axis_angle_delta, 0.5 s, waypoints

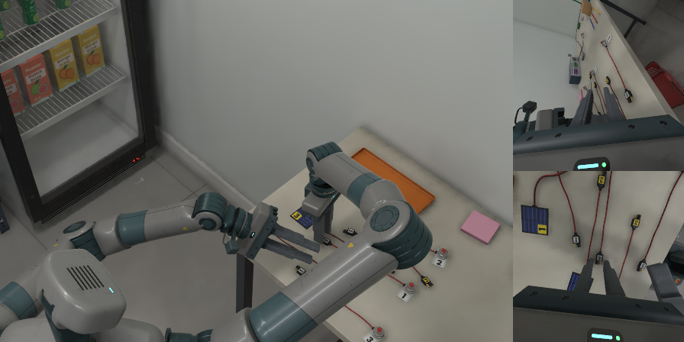R 509 -491 27, -5 -7 -100, -83 55 0, 24. L 416 -453 77, -15 -91 -38, -28 41 -87, 26. Camera -532 -294 1451, 66 -2 -75, 1 -100 3

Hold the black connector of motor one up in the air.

right position: -0.1 -0.1 -1.7; rotation: 0.00 -1.00 0.08 0.1
left position: 0.0 0.0 0.0
